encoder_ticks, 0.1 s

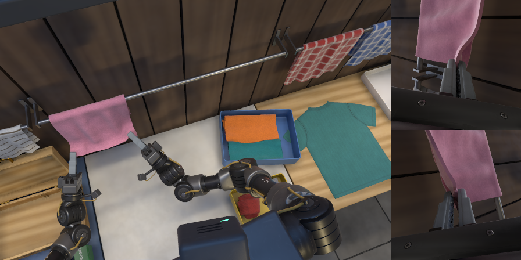R joints 35 6 -90 73 68 7 -69, 581 40 335, 77 39 50, -54 0 84, 9. L joints 31 41 -80 85 63 20 -48, 593 246 335, 76 -43 49, 54 0 -84, 3. Torso joints 883. Camera 111 13 1284, 37 -18 -91, -42 -91 0
2442,2117,1029,2882,2817,2131,1268,9,2401,2515,1140,3016,2762,2273,1505,3,883

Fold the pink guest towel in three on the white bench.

2439,2157,996,3019,2827,2086,1172,5,2396,2586,1108,3129,2749,2274,1472,1,884
